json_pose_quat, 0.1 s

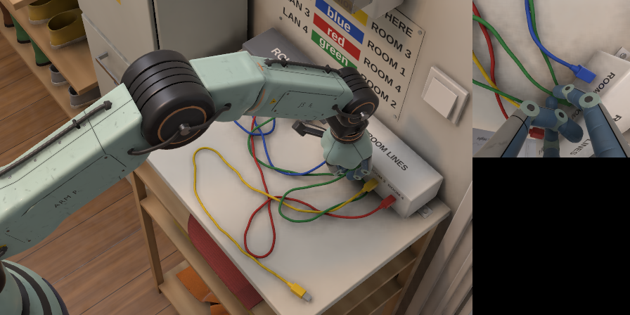R 658 33 42, 13 3 -99, 97 22 13, 17, tips 0 28 100, 9 6 148, -9 6 148. Base. Camera 156 -559 1149, 24 53 -82, 91 -42 0
{"arm": {"position": [0.658, 0.033, 0.042], "rotation": [0.041, 0.622, 0.781, 0.051], "gripper": 0.017, "thumb": [0.000, 0.028, 0.100], "index": [0.009, 0.006, 0.148], "middle": [-0.009, 0.006, 0.148]}, "base": [0.000, 0.000, 0.000]}

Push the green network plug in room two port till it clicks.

{"arm": {"position": [0.659, 0.034, 0.042], "rotation": [0.042, 0.622, 0.781, 0.051], "gripper": 0.000, "thumb": [0.000, 0.028, 0.101], "index": [-0.002, -0.002, 0.141], "middle": [0.002, -0.003, 0.142]}}
